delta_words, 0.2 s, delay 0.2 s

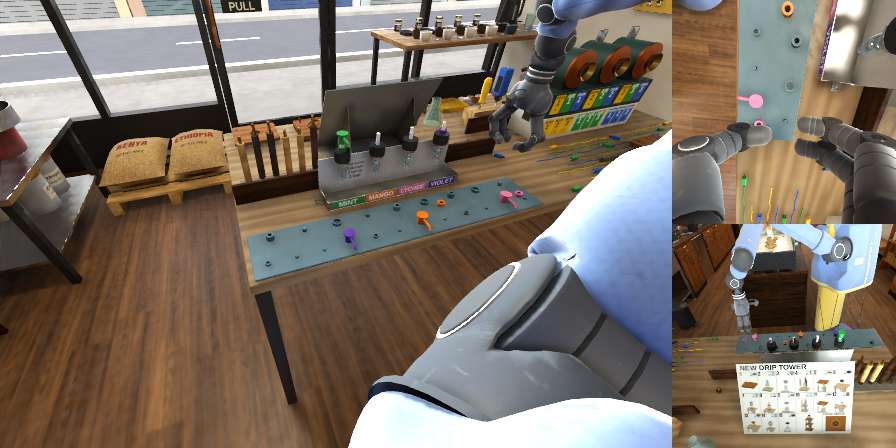R 500 409 807, -2 100 2, -39 -3 92, 28, tips 0 -26 159, 15 25 160, -15 24 160. Base. Camera 1374, 0 66 75, 100 0 0

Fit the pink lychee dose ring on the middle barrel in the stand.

R right 55 down 57 near 25 tipnear 1 cw 37 open 1t500500500i500500500m500500500 B500500500
